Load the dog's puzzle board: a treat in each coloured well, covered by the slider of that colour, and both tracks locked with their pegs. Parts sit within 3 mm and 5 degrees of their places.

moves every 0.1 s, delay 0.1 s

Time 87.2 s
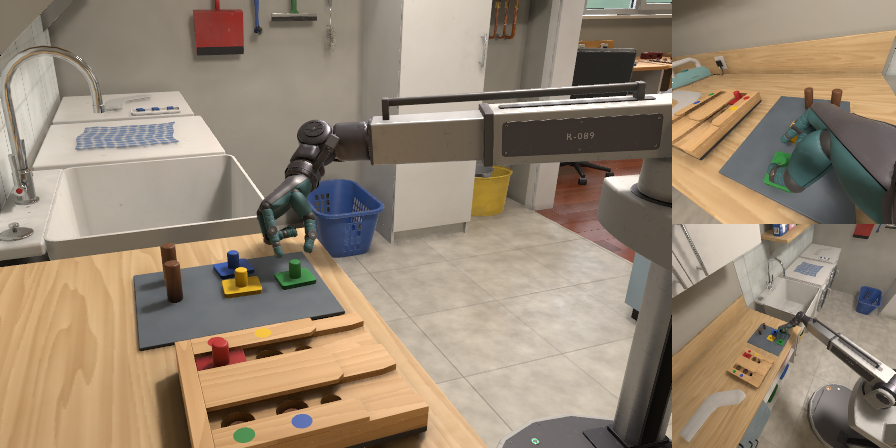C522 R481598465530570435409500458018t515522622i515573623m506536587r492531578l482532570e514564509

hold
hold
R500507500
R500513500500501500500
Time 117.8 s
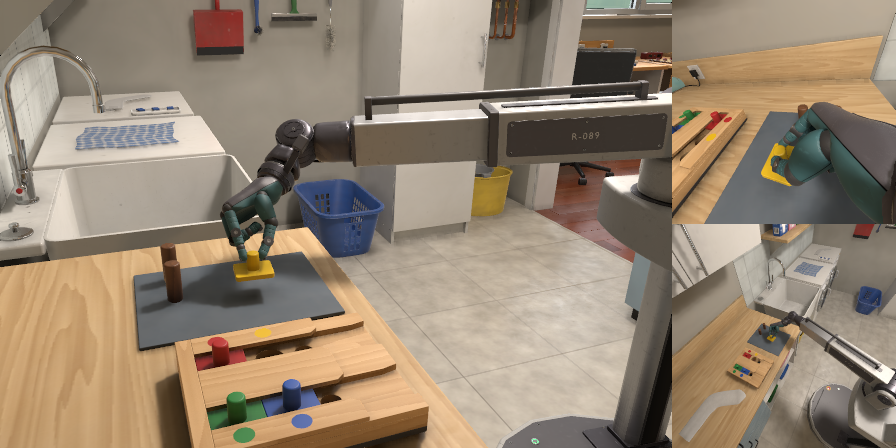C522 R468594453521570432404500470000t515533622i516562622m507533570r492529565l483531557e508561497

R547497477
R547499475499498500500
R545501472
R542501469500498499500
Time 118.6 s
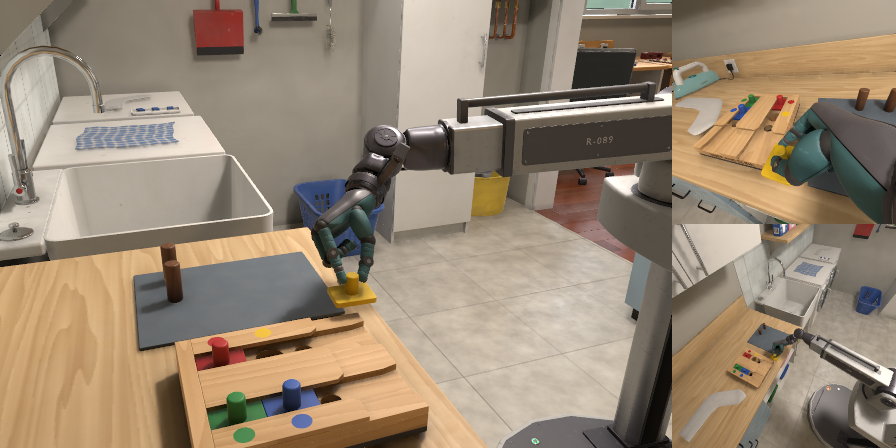C522 R504592430523570432405500467000t515533622i516562622m507533570r492529565l483531557e544559477

R519503473
R512504483499499499500
R505503492
hold
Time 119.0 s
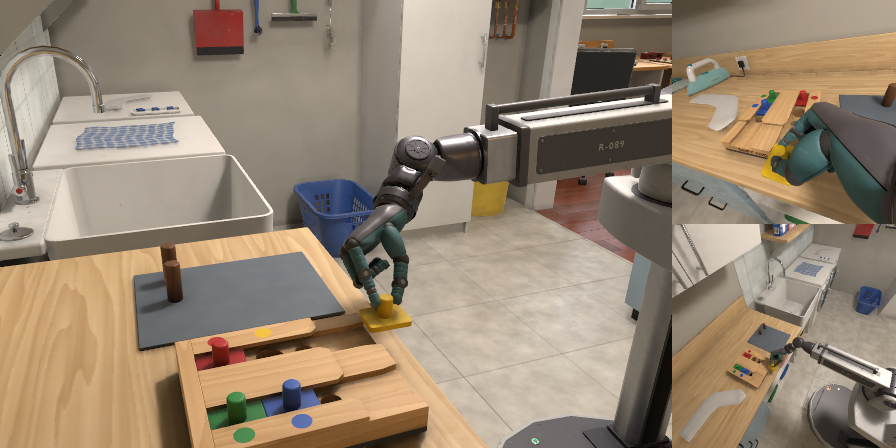C522 R515594416525570433406500466000t515533622i516562622m507533570r492529565l483531557e552560468

R499500501500500500500
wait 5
R499500501
hold
hold
R498508500501498500500
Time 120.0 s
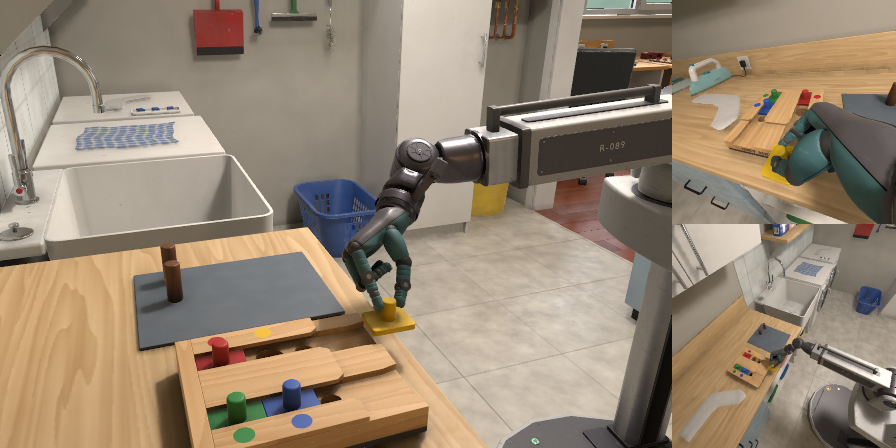C522 R516594415525569433406500465000t515533622i516562622m507533570r492529565l483531557e552560467

R496514499501497500500
R487512496
R477506492
R470503490
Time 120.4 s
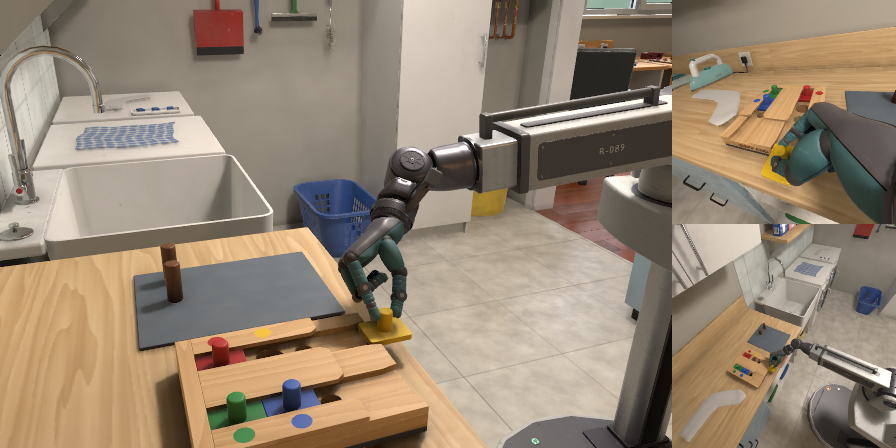C522 R513598414527570434407500463000t515533622i516562622m507533570r492529565l483531557e549563467

R469502489
R465502488
R462502487
R460501486500500500500
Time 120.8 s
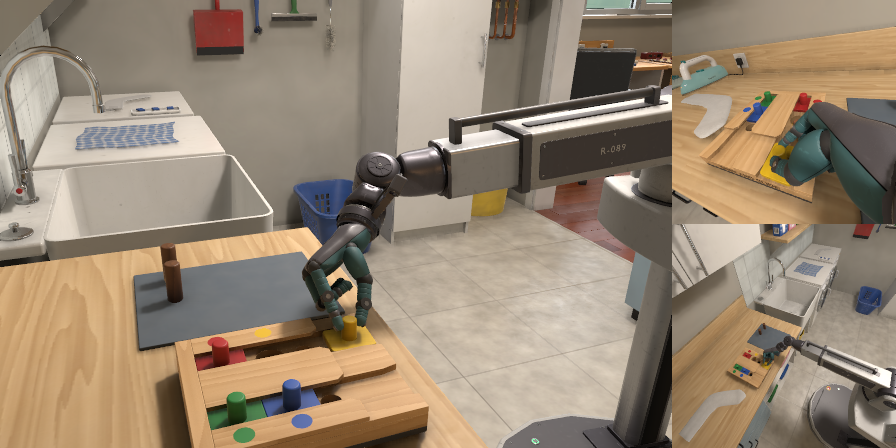C522 R500598410527570434407501463000t517532622i516561622m507533570r492529565l483531557e535564462

R459501485
R464501487
R470500489
R477500492
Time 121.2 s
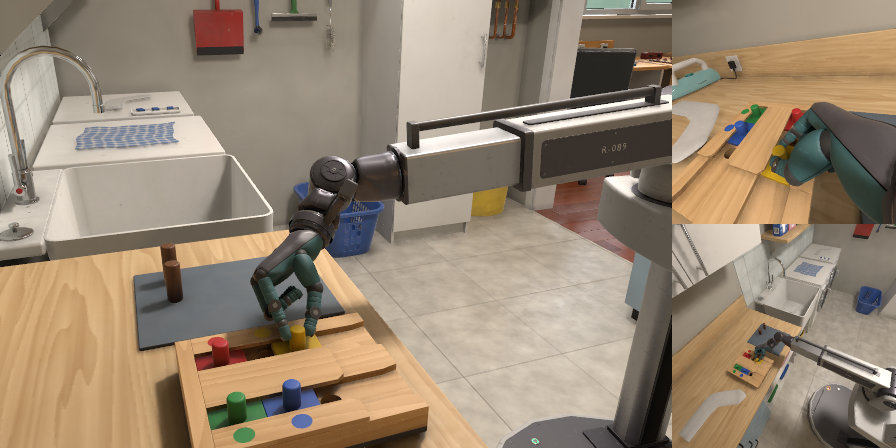C522 R484598404528570434407501462000t517532622i516561622m507533570r492529565l483531557e519564457

R484501495
R492501498
hold
hold
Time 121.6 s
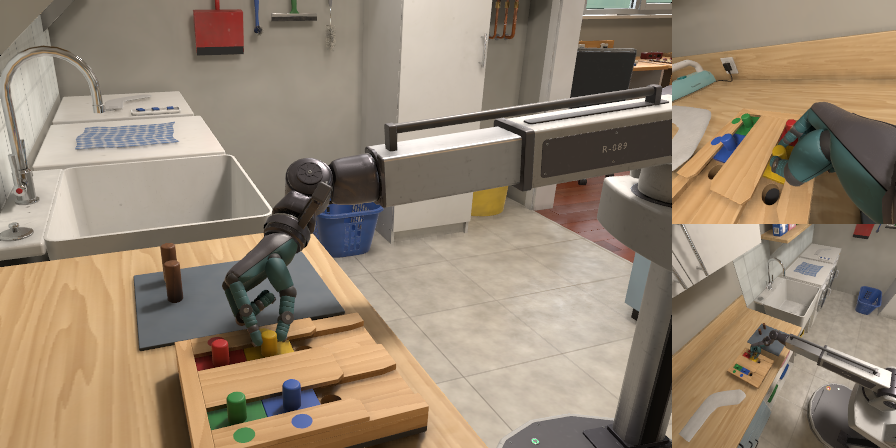C522 R477598401527570434407501462000t516532622i516561622m507533570r492529565l483531557e512564454

Rt498496499i500503500r499500498
Rt497492500
Rt497490500
Rt498489500i499503500r500500498
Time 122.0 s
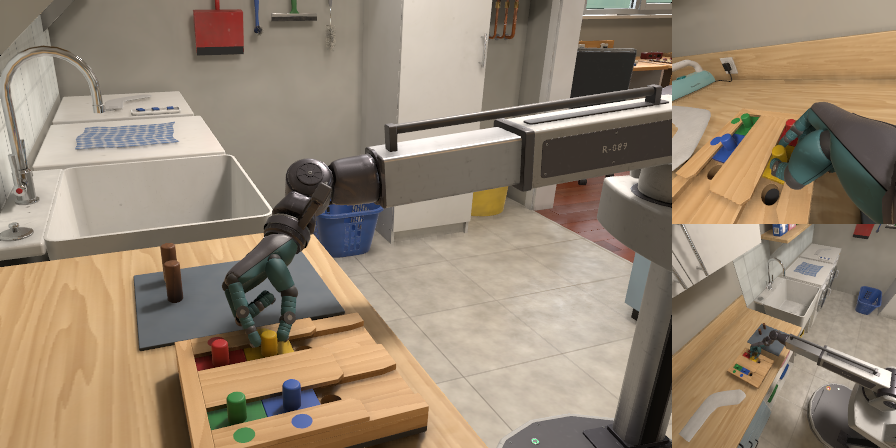C522 R477599401527570434407501463006t514527621i516564622m507533570r492529565l483531557e512564454

Rt499495500i501503500
Rt499500500i501503500
Ri501504500
Ri502505500
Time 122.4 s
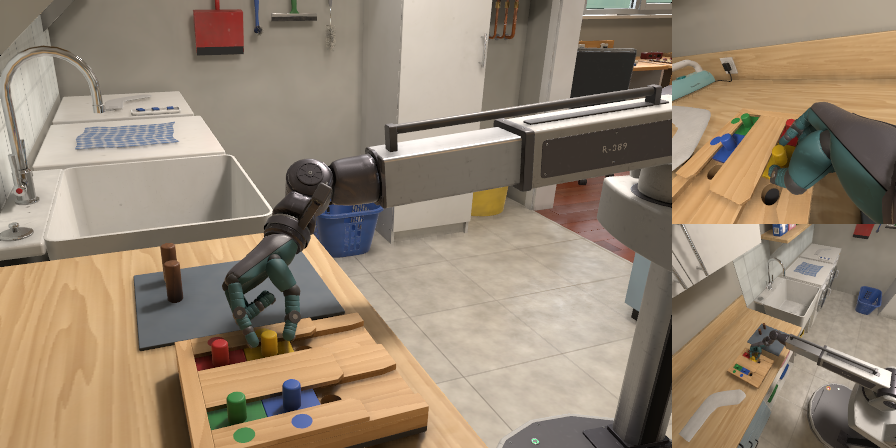C522 R477599401527570434407501463014t513521622i517567622m507533570r492529564l483531556e512564454

Rt500501500i502505501
hold
Ri502501500
Ri502500500
R499498500t502498500i497501500m499502513r499502510l500501511
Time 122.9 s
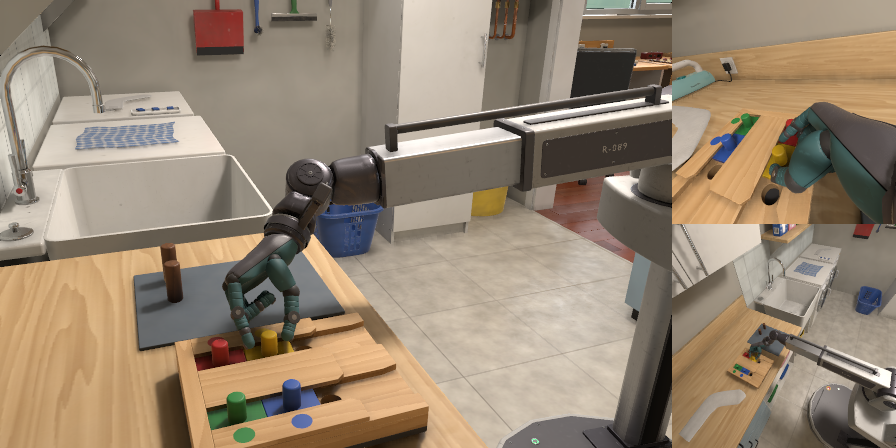C522 R477599401527570434407501463015t513523622i519572623m507533570r492529564l483531556e512564454

R499491500i495502500
R498484503500502500500i496501500m499503511
R489481514500510500500m500502507r500501503l500500503
R479483526500519500500m500501503r500501503l500500502
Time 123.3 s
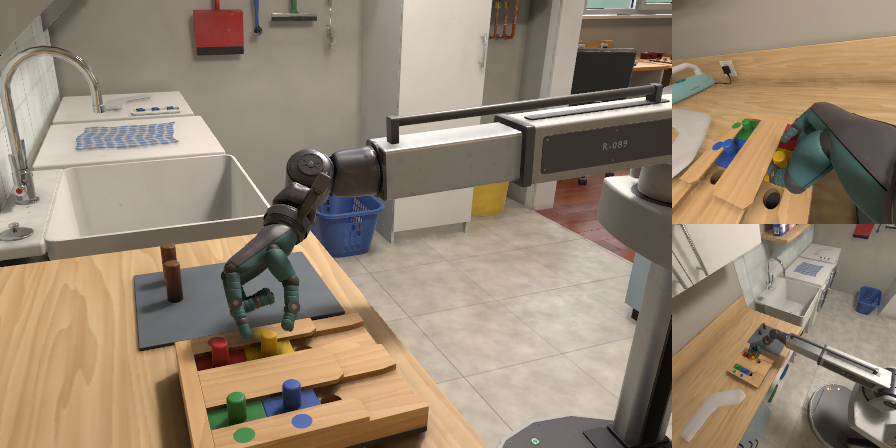C522 R476594402525570433406501465019t514521622i515574623m506535583r491531575l483532566e513561454

R474489533500525500500m500501503l500501502
R471493536499527501500l500501502
R470496536499528501500l500501502
R471499536500528501500l500500502
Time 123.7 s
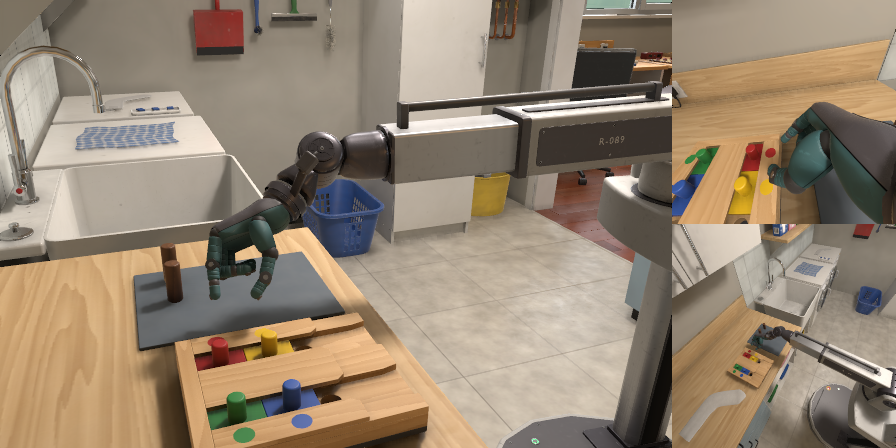C522 R464590416500570428400500501020t515521622i515574623m506536587r491532578l482532568e516557460

R471500535500528501500
R470500535500529501500l500500502
R470501534500528501500
R470501534500528501500
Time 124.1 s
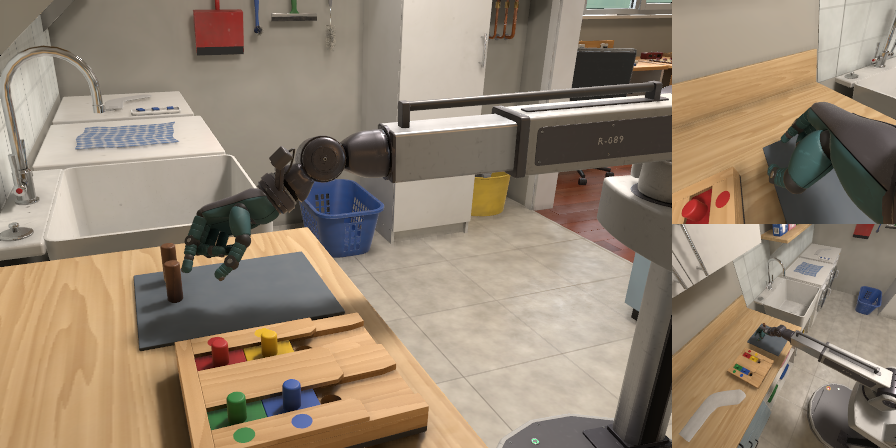C522 R451589431470569434409500541020t515521622i515574623m506536587r491532578l482532570e517557461

R472502532500527500500
R474502529500525500500
R479503522500519501500
R486503514500513501500
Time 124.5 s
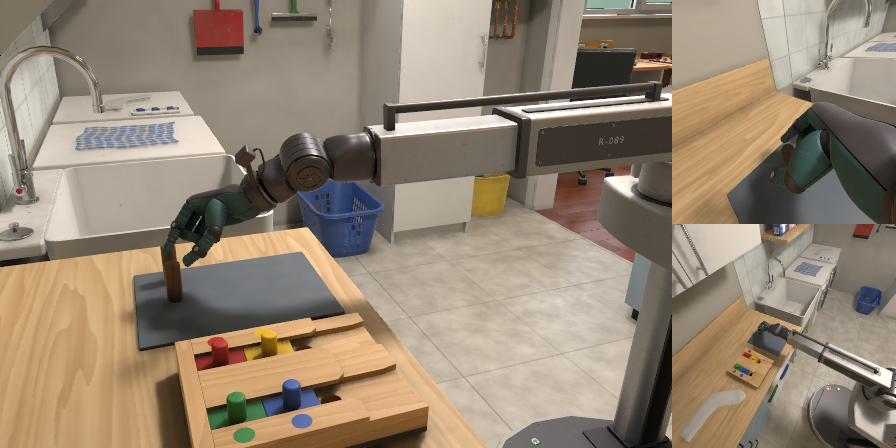C522 R439590445449568448429500571020t515521622i515574623m506536587r491532578l482532570e511557459

R493503507
R498501503500503500500
hold
R499500500
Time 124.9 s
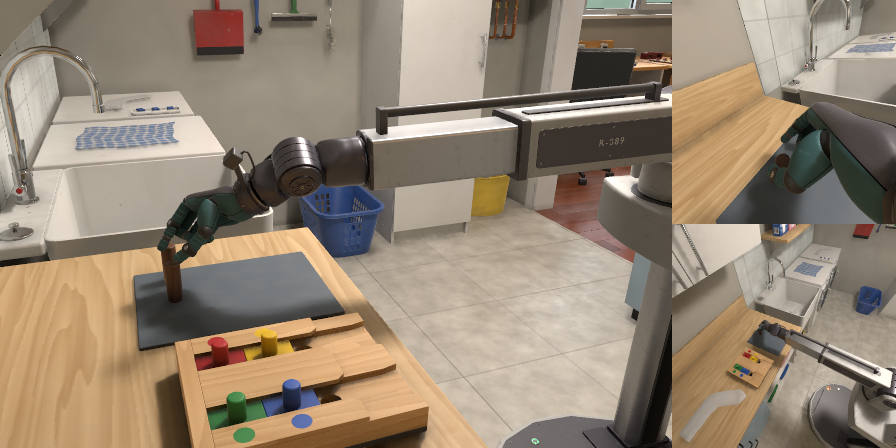C522 R436591448444568453436500576020t515521622i515574623m506536587r491532578l482532570e508559458

hold
hold
hold
R500508501
R500516501
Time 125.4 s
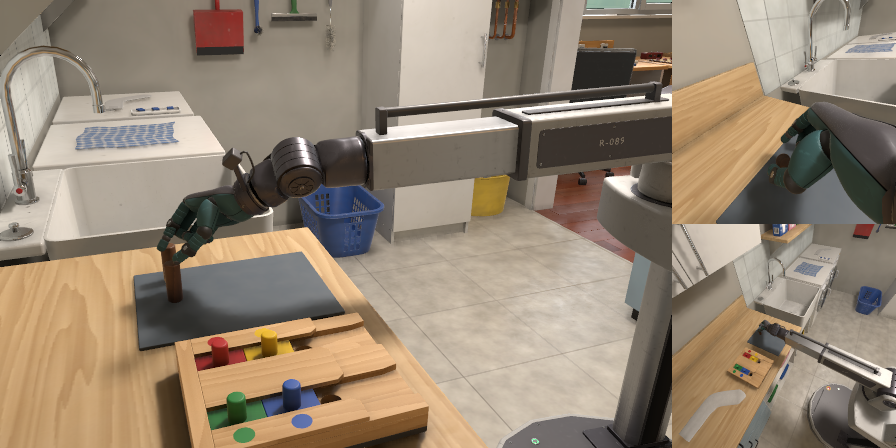C522 R436591447444568453436500577020t515521622i515574623m506536587r491532578l482532570e508559457

R500519501
R500517501
R500510501
hold
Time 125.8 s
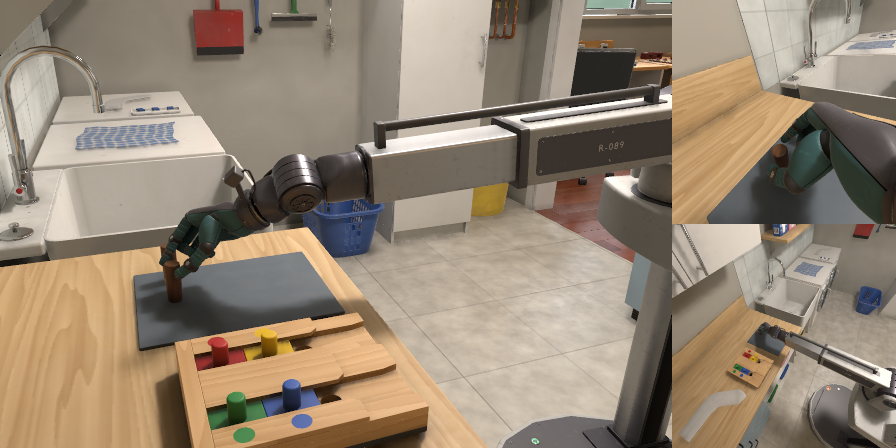C522 R436597448444568453436500577020t515521622i515574623m506536587r491532578l482532570e508565458

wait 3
Rt500503500i499498500
R500501501t500504500i499496500
Ri500496500
R500500501t500504501i500495500
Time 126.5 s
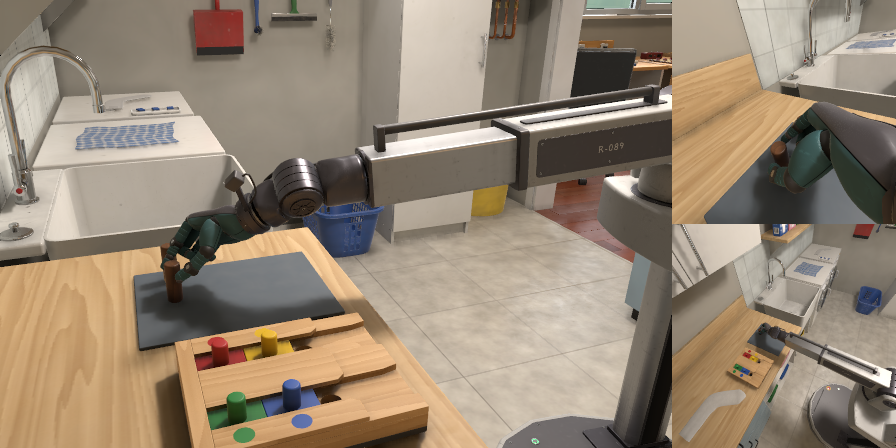C522 R436599448444568453436500577017t515523622i515572623m506536587r491532578l482532570e509566458

Ri500495500
Rt500504500i500495499
Rt500505500i501495500
Rt500505500
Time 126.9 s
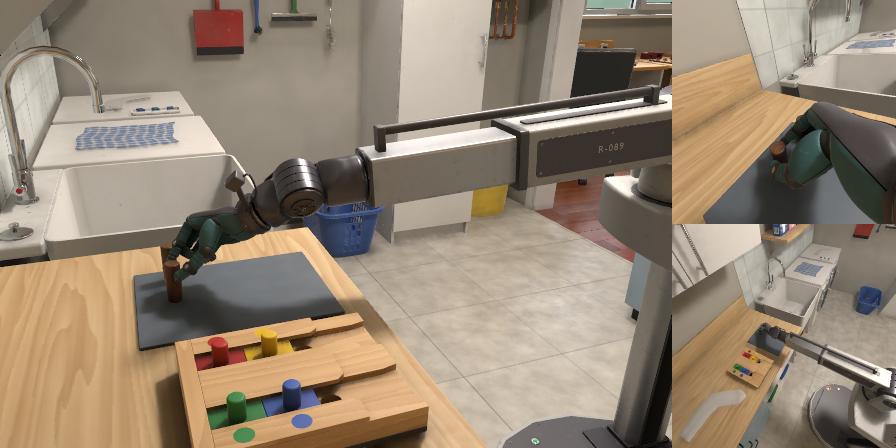C522 R436599448444568453436500577010t515527622i515566623m506536587r491532578l482532570e509566458

Rt500501499i500503500
Rt501507497i501495499m500499498r500499498l500500499
Rt501513495i501487497m500498496r500499496l501499497
Rt502516494i503482495m500498496l502499496
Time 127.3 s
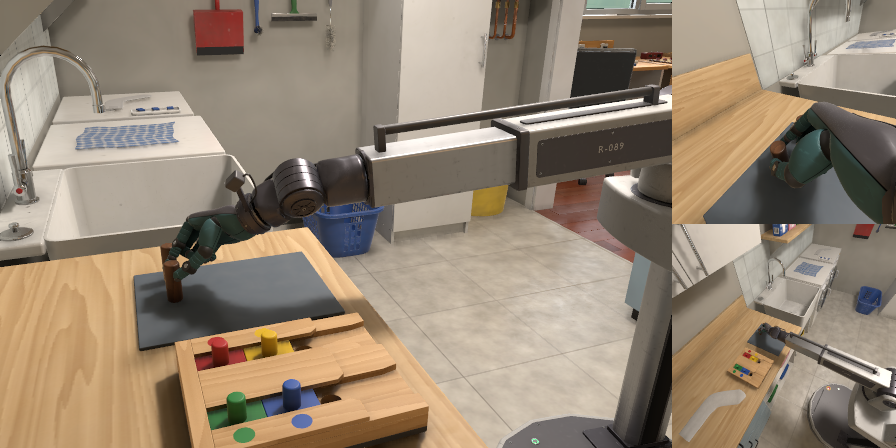C522 R436599448444568453436500577008t515529622i516566623m506536587r491532578l482532570e509566458

Ri502484496m500498496r500499496l502499496
Rm500498496r500499496l502500496
R500498500t501516495i502484496m500498496r500499496l501499496
R500495500t501515495m500499496r500499496l501499496
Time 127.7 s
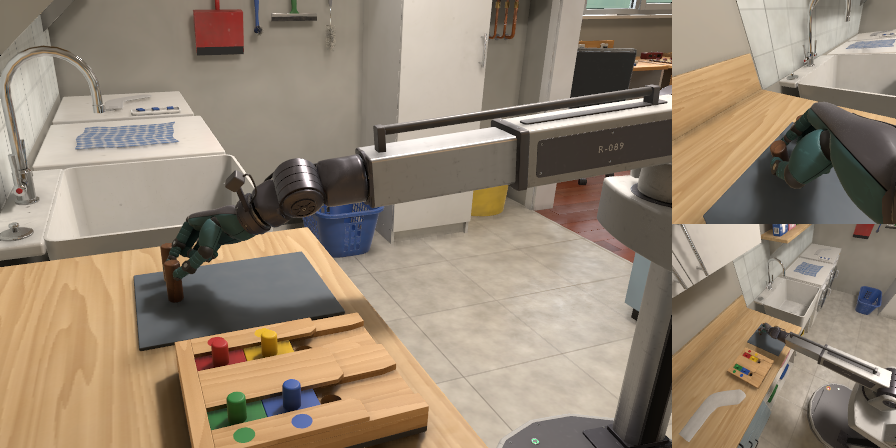C522 R436599448444568453436500577003t515531621i516564622m506534582r492531575l483531565e509566458

R499494501m500499496r500499496l500499496
R499496501m500499496r500499496
Rm500499496r500499496l500501498
Rm500499496r500499496
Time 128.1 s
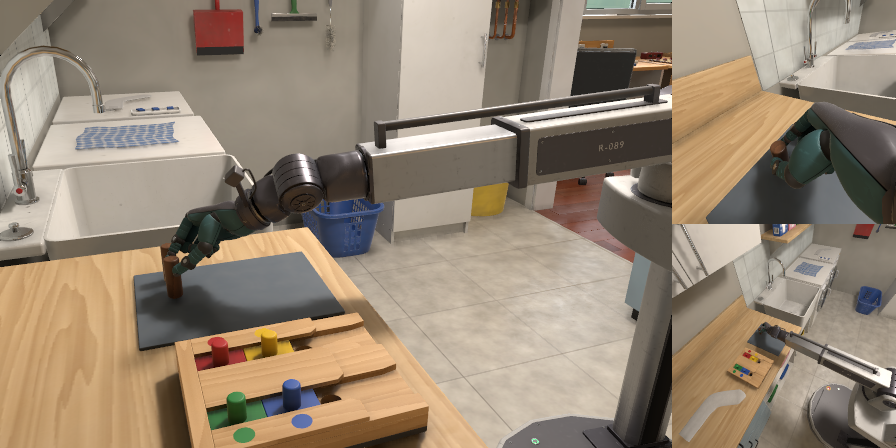C522 R436597448444568453436500577003t515531621i515564622m506532577r492529570l484530560e509564458

hold
Rm500500497r500500496l500501499
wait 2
R501491499m500501498r500501497
R504481497
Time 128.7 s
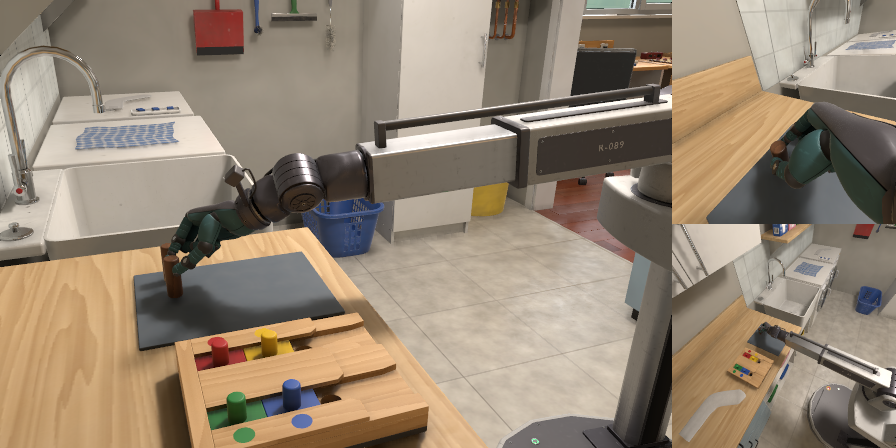C522 R436596448444568453436500577002t515531621i515564622m507532572r492528565l483531557e509564458

R514472491
R524470484
R534475476
R540485471
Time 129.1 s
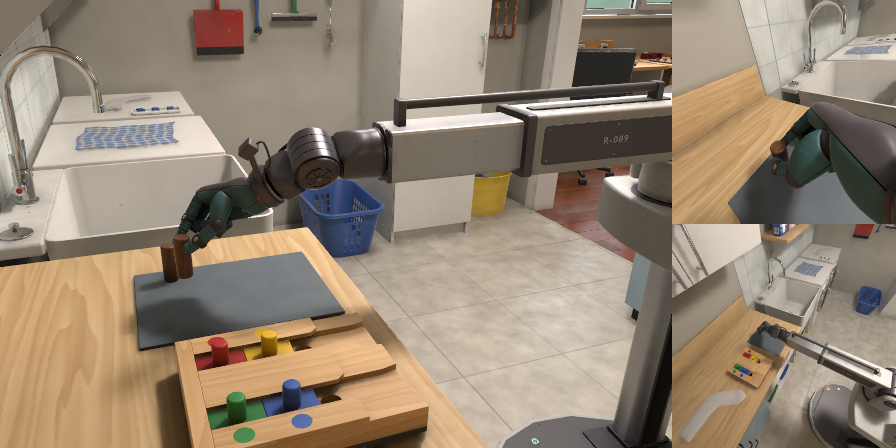C522 R444585442444568453436500577003t515531621i515564622m507533570r492529564l483531556e514555454

R543493469500499500500
R544498467
R542500466
R540500464
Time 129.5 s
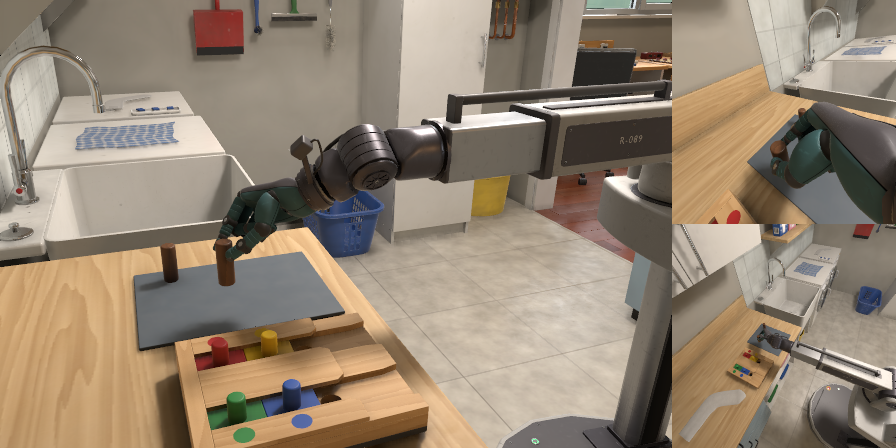C522 R463582428444568453436499576003t515531621i515564622m507533570r492529564l483531556e532551444

R539501462
R537501460
R534501458
R531501456
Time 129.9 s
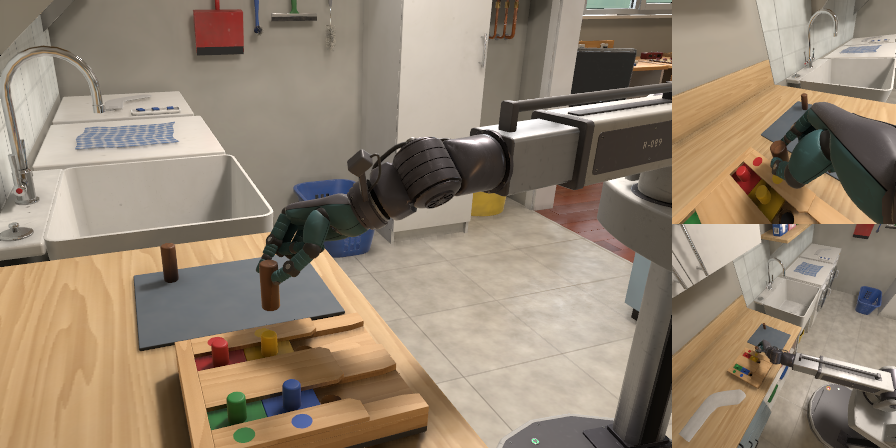C522 R480582411443568453436499577003t515531621i515564622m507533570r492529564l483531556e547551430

R529501455
R527502454
R525505455
R522509460
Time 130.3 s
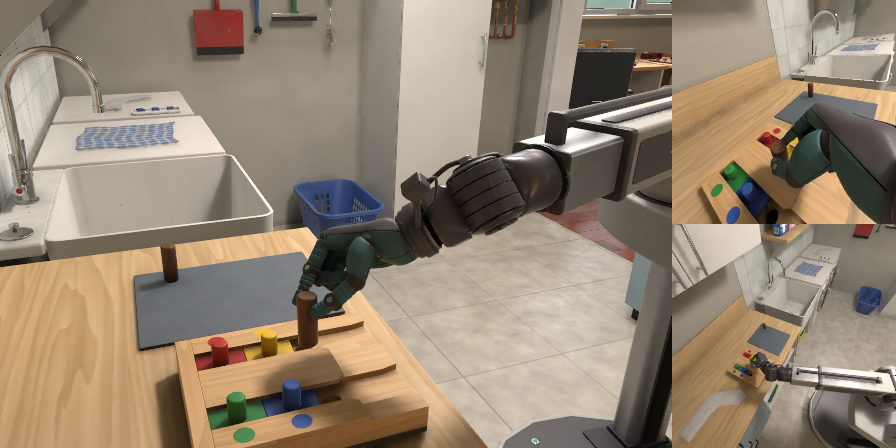C522 R493583391443568453436499577003t515531621i515564622m507533570r492529564l483531556e558552414

R515512473
R507512486
R502508495
R500503499
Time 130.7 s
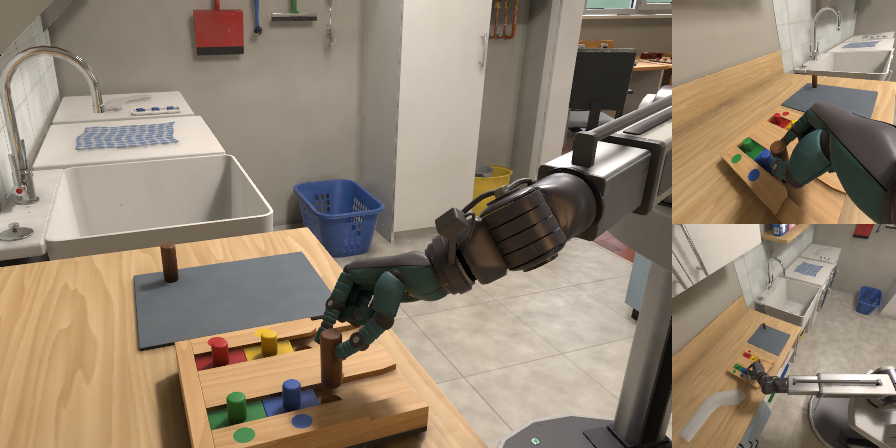C522 R498587381444568453436499576003t515531621i515564622m507533570r492529564l483531556e564555403

hold
hold
R499500501
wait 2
R499505501501500501500
R499510501501500502500
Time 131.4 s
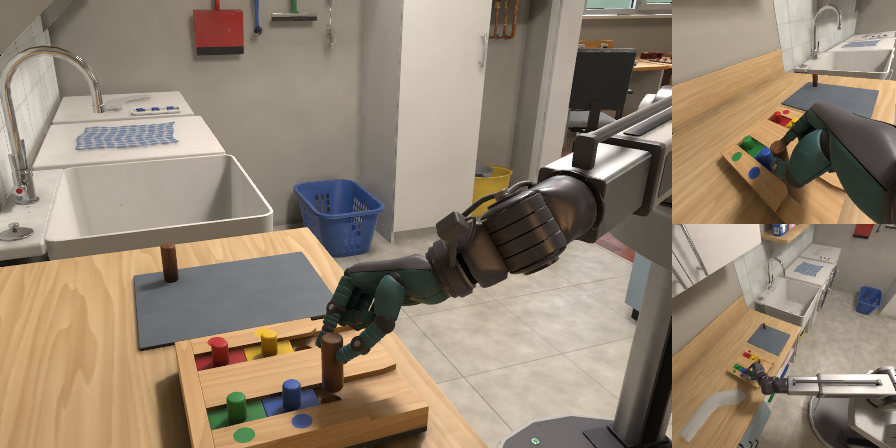C522 R498588380444568453435500576003t515531621i515564622m507533570r492529564l483531556e564556403

R499511501
R499511501
R499510501
R499508501t502514496
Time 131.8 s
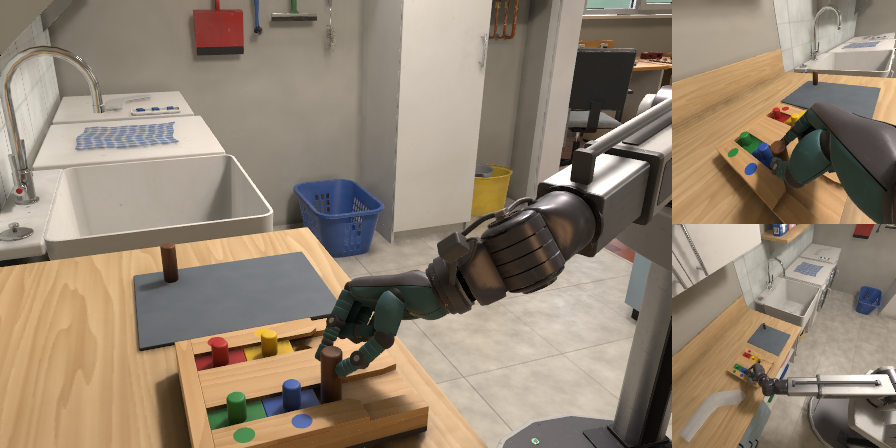C522 R498593380443567453435498576003t515531621i515564622m507533570r492529564l483531556e564560403

R499504501
hold
hold
R499503501
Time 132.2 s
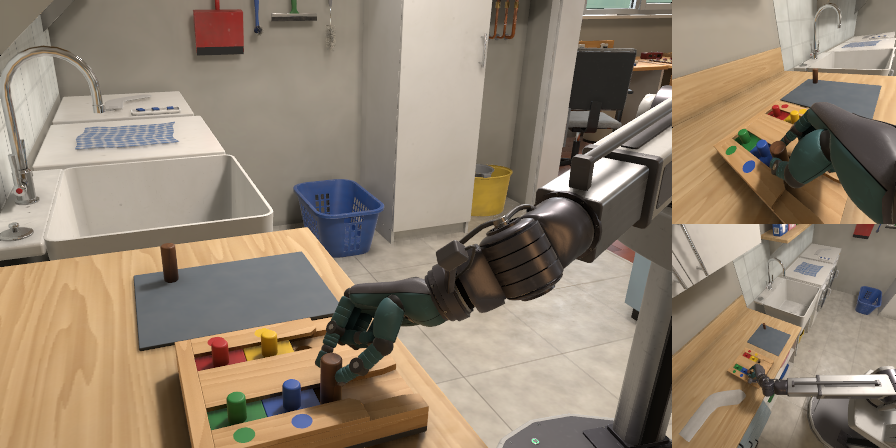C522 R498594381443567453435498576003t515530622i516563622m507533570r492529564l483531556e564562403

R499507501
R499508501
R499507500
R499504500
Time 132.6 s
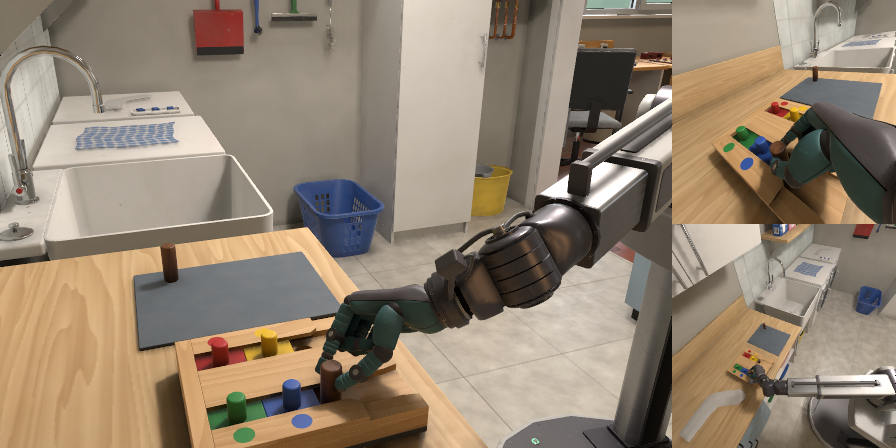C522 R498597381443567453435498576003t515530622i516563622m507533570r492529564l483531556e564564403

hold
hold
Rt498495499i500503500
Rt497489499
Rt497488500
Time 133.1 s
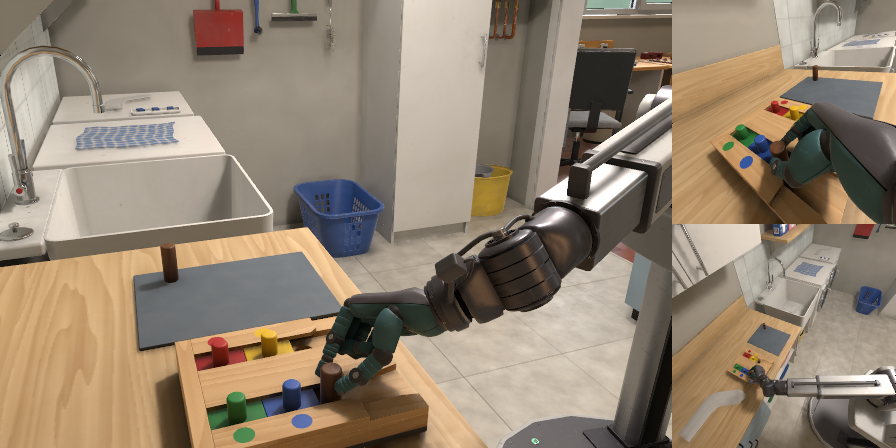C522 R498598380443567453435498576004t516529622i516564622m507533570r492529564l483531556e564565402

Rt498490500i499503500
Rt499497500i501503500
Rt500501500i502503500
Rt500503500i502504500
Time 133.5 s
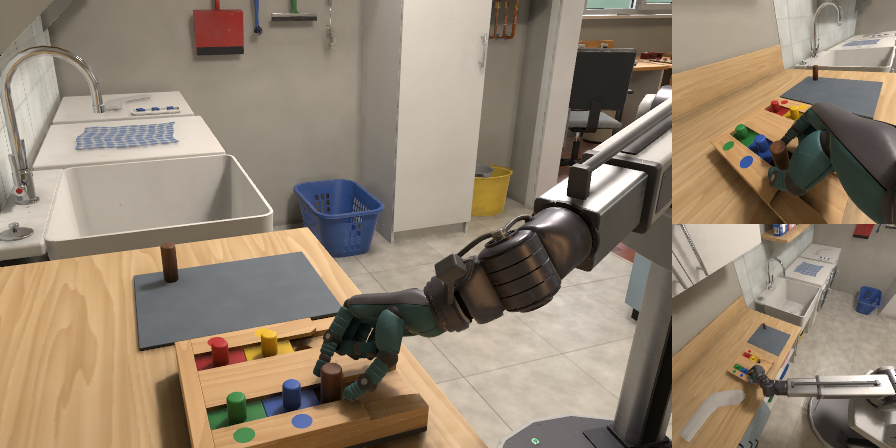C522 R498598380443567453435498576018t513518621i515567622m507533570r492529564l483531556e564565402

Ri502505500
Ri502506500
Ri502504500
Ri503502501
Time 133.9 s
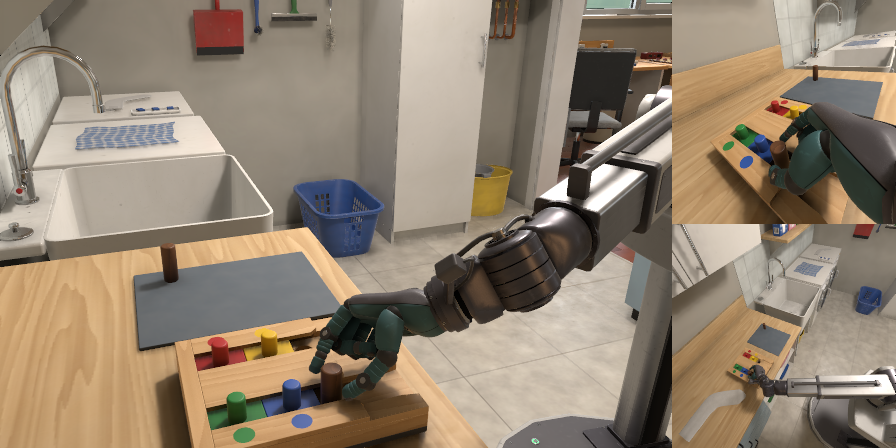C522 R498598380443567453435498576018t513520621i518573622m507533570r492529564l483531556e564565402

hold
R500498501t502501501i496500501m500504517r499502514l499501514
R500490501t502502500i494499500
R497482503t503508499i496493499m500502511r499502509l500501510
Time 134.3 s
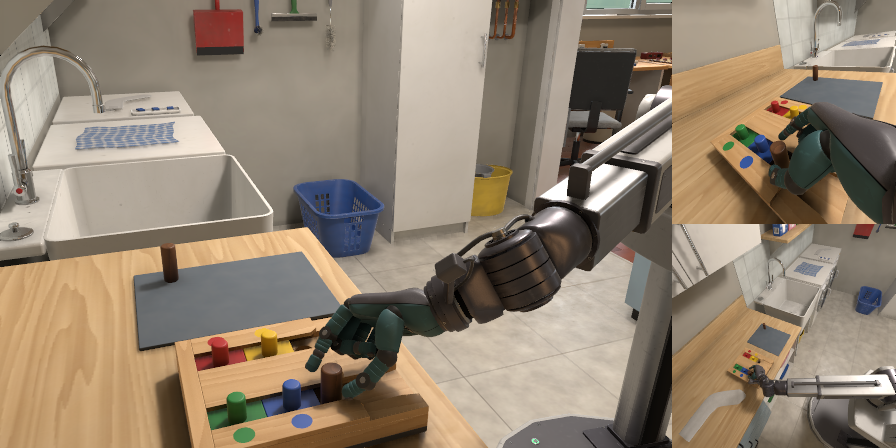C522 R498597380443567453435498576019t513521621i520575623m507533574r492529567l483531559e564565402

R488479514500501500500t501500500i498500499m499501504r500501503l500501504
R478480526500502500500i499501500
R470486537500503500500
R466493541
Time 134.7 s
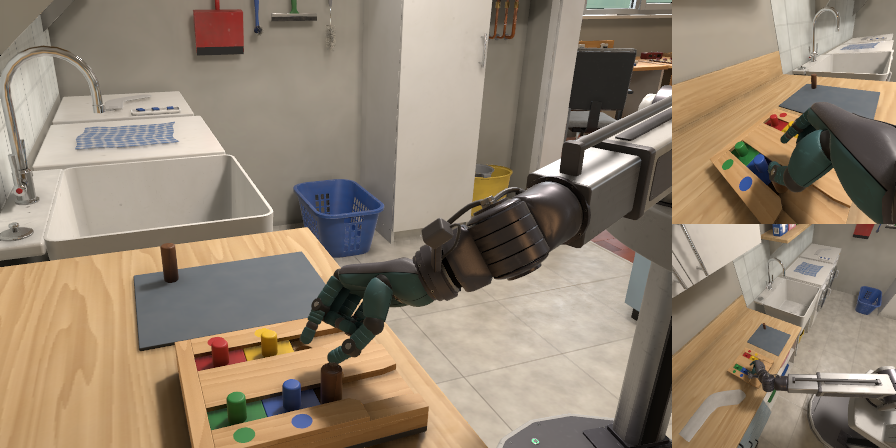C522 R494589386442568454436498577017t515523622i515573623m506536586r491531578l482532570e560558407

R464497543499502500500
R464499544499503500500
R464499544500504500500
R464500544
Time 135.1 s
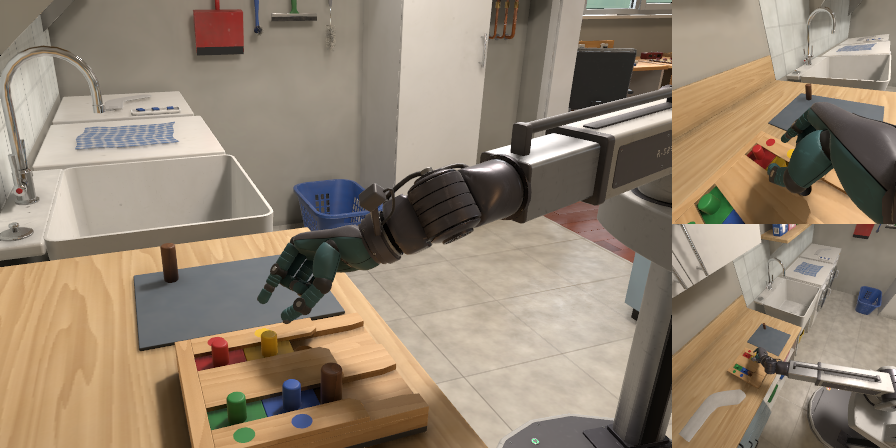C522 R479587404441567456439499579019t515521622i515574623m506536587r492531578l482532570e548556420

R465500543500503500500
R464500544500503500500
R464500544500503500500
R465500544500503500500
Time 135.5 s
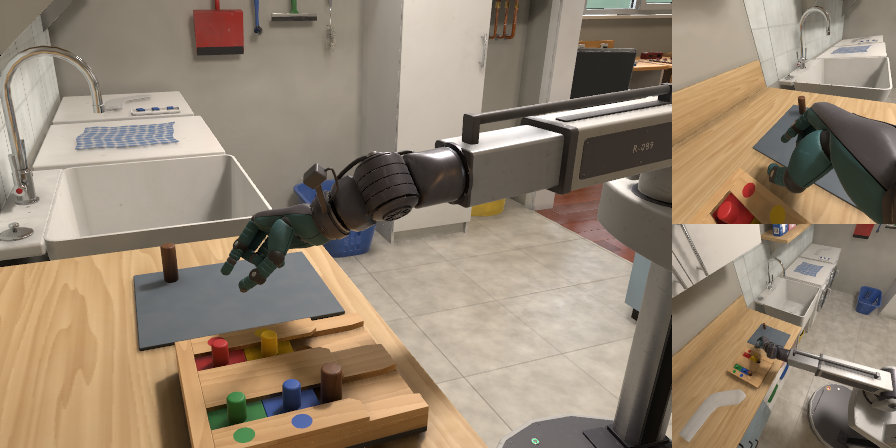C522 R464587423439568458442499582019t515521622i515574623m506536587r492531578l482532570e534556434

R464500544500503500500
R464500543500503500500
R465501542500503500500
R465502543500503500500
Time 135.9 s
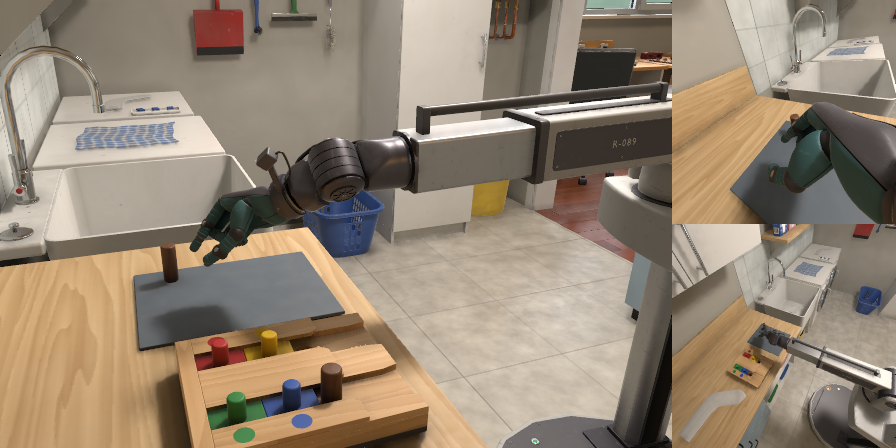C522 R448587442438568460445499584019t515521622i515574623m506536587r492531578l482532570e520556448

R466503541500503500500
R470504537500503500500
R478507527
R487508517500502500500
